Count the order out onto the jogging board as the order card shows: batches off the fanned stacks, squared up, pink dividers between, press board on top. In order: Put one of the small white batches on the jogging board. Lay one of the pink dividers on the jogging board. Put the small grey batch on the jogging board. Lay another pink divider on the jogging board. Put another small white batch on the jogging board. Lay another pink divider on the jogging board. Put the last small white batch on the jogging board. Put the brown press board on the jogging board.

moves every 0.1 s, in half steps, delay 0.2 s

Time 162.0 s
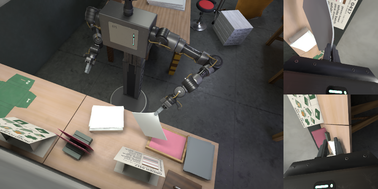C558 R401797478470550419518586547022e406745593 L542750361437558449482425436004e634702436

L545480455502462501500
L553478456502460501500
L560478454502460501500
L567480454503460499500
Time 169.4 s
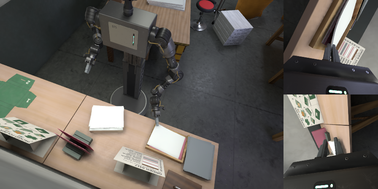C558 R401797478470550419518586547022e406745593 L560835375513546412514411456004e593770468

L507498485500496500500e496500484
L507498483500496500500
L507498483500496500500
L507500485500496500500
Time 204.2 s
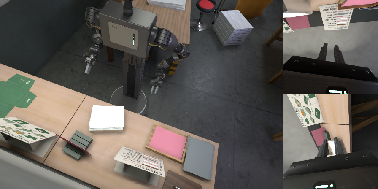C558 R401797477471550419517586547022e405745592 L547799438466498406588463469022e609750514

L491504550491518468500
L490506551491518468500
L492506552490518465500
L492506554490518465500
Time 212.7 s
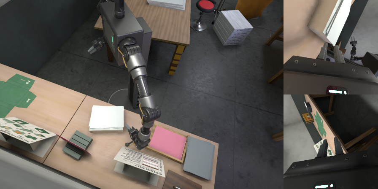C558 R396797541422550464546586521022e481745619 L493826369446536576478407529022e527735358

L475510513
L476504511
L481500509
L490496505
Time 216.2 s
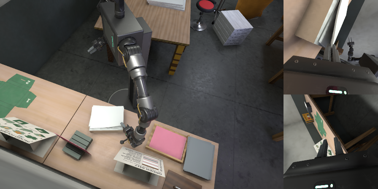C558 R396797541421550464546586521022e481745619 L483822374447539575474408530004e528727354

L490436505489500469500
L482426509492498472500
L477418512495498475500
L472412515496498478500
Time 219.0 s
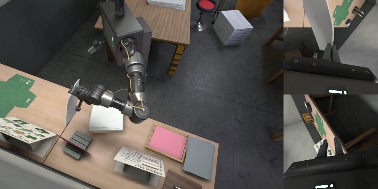C558 R396797541421550464546586521022e481745619 L408724383434561544433426502004e512699341

hold
hold
L501498503502500501500
hold
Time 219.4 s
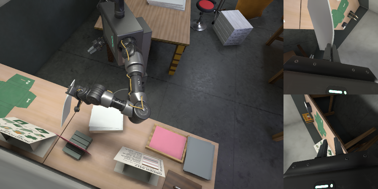C558 R396797541421550464546586521022e481745619 L407722382432560542434425500004e512699342

hold
hold
hold
hold
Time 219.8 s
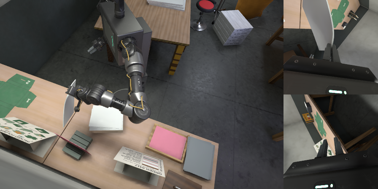C558 R396797541422550464546586521022e481745619 L407722382432560543434425500004e512699341

hold
L501500498 B500500503
B500500514
B500500530
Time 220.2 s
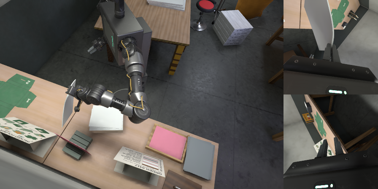C558 R396797541422550464546586521022e480745619 L407722382432560543434425500004e512699342

R501500498 L503498499501498503500 B500500547
L505498497 B500500559
R501498496 B500500569
B500500574
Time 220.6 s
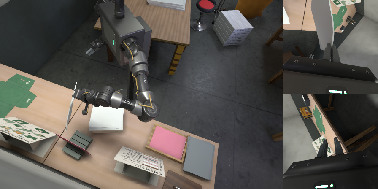C558 R392797530426550455543586526022e467745617 L421723373427559534435425492004e532699346

L501498503 B500500575
B500500572
B500500565
B500500556
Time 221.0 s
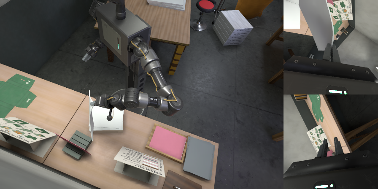C558 R388797509437550440537586534022e443745610 L450722362421559518438424478004e563699358

R499500502 B500500541
B500500525
L496498501 B499500512
R499502504 L494498500 B496500511
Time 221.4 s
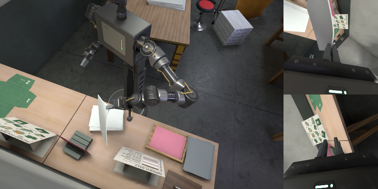C558 R388797496445550433532586539022e430745603 L468722358420559508442424471004e581699369

L496498501500500500500 B491500521
R501498503 B486500536
R504496501 L509496505 B480499550
B475499561
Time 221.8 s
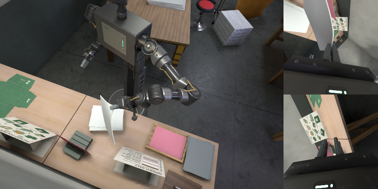C558 R390798493450551430530586541022e426745602 L477723359420560504443425467004e589699377

R504498501 B472498570
R501500503 L503496505 B470498575
L499498502500498500500 B468498579
B468498578
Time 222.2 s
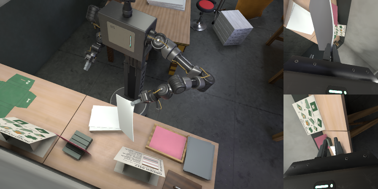C558 R400797483464550421521587545022e414745598 L512722370420559488450425457004e618699408

B469498576
R500500500 B471498571
B475498561
B480499551
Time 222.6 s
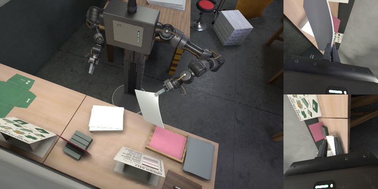C558 R414797475483550415510587549022e402745590 L550722391426559469462425447004e642699449

R496502499 L495500496 B484499537
L494500494 B490500523
hold
R498500499 L495500494
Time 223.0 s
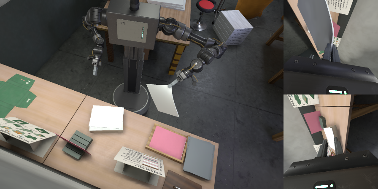C558 R420797473491550414505587550022e396745585 L563722402429560462467425443004e651699472

hold
hold
hold
hold
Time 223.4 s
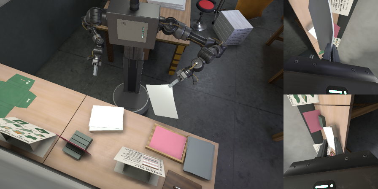C558 R420797472491550414505586550022e396745585 L562723401429560462467425443004e651699472

hold
hold
hold
hold
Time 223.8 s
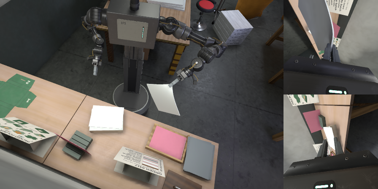C558 R420797473491550414505587550022e396745585 L562722402429560462467425443004e651699472

hold
hold
hold
hold
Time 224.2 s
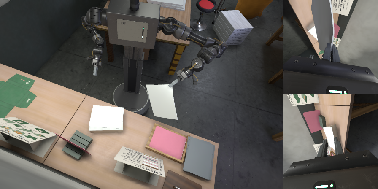C558 R420797473491550414505586550022e396745585 L562722401429560462467425443004e651699472

hold
hold
hold
hold
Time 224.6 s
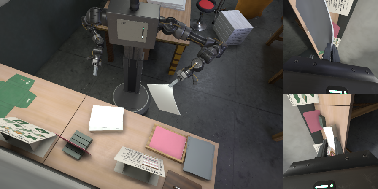C558 R420797473491550414505586550022e396745585 L562722401429560462467425443004e651699472

hold
hold
hold
hold
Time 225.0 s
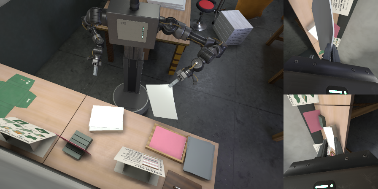C558 R420797473491550414505586550022e396745585 L562722401429560462467425443004e651699472

hold
hold
hold
hold
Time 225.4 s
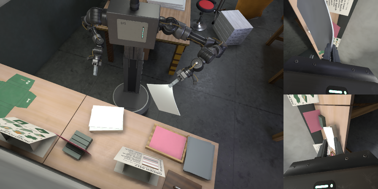C558 R420797473491550414505586550022e396745585 L562722401429560462467425443004e651699472

hold
hold
hold
hold
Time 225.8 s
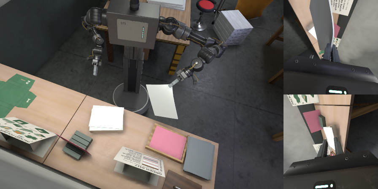C558 R420797473491550414505586550022e396745585 L562722401429560462467425443004e651699472

hold
hold
hold
hold
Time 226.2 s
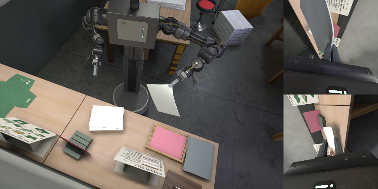C558 R420797473491550414505586550022e396745585 L562722401429560462467425443004e651699472

hold
hold
hold
hold
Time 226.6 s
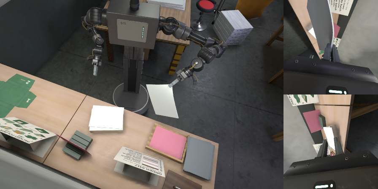C558 R420797473491550414505586550022e396745585 L562722401429560462467425443004e651699472

hold
hold
hold
hold
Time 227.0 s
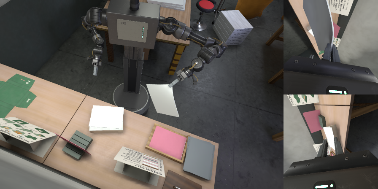C558 R420797473491550414505586550022e396745585 L562722401429560462467425443004e651699472

hold
hold
hold
hold
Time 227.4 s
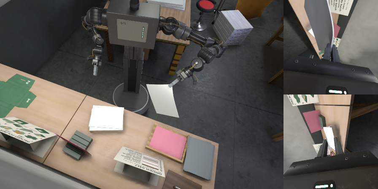C558 R420797473491550414505586550022e396745585 L562722401429560462467425443004e651699472

hold
hold
hold
hold
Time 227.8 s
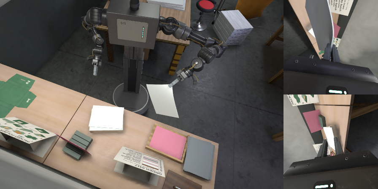C558 R420797473491550414505586550022e396745585 L562722401429560462467425443004e651699472

hold
hold
hold
hold
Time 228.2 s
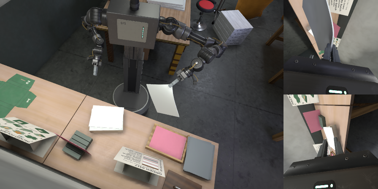C558 R420797473491550414505586550022e396745585 L562722401429560462467425443004e651699472

hold
hold
hold
hold
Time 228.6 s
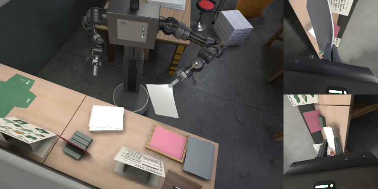C558 R420797473491550414505586550022e396745585 L562722401429560462467425443004e651699472

hold
hold
hold
hold
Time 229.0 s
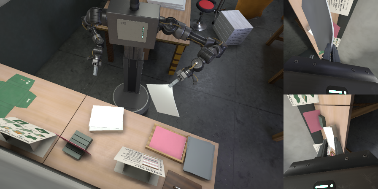C558 R420797473491550414505586550022e396745585 L562722401429560462467425443004e651699472

hold
hold
hold
hold
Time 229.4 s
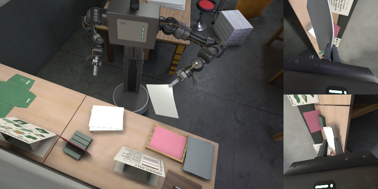C558 R420797473491550414505586550022e396745585 L562722401429560462467425443004e651699472

hold
hold
hold
hold
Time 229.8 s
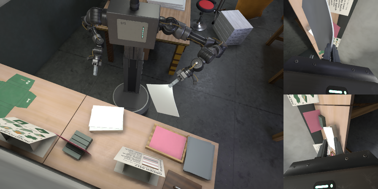C558 R420797473491550414505586550022e396745585 L562722401429560462467425443004e651699472

hold
hold
hold
hold
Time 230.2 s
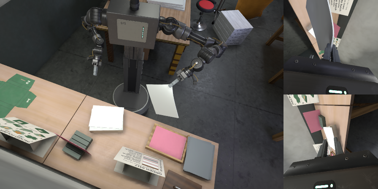C558 R420797473491550414505586550022e396745585 L562722401429560462467425443004e651699472

hold
L496502492499496502500
L493508481499490502500
L489518461499482502500
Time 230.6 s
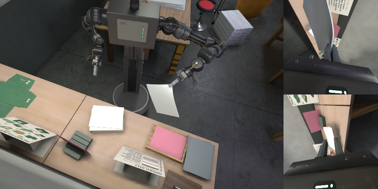C558 R420797473491550414505586550022e396745585 L562723401429559462468425443004e650699472

L488526444497476503500
L490536430497468503500
L497542422495464503500
L506546418496462501500
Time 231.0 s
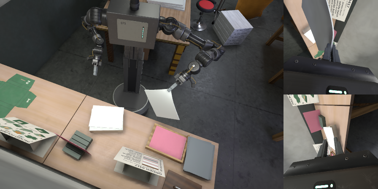C558 R420797473491550414505586550022e396745585 L560728391435558451478424439004e647705466

L517548419497462501500
L527546418497462501500
L534546416496462501500
L543542415496462501500
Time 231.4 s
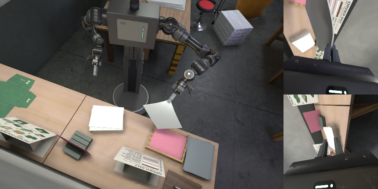C558 R420797473491550414505586550022e396745585 L563737374449557436493423437004e641713460

L547538414497462501500
L554532412498462499500
L557526411498462499500
L558518415500462500500
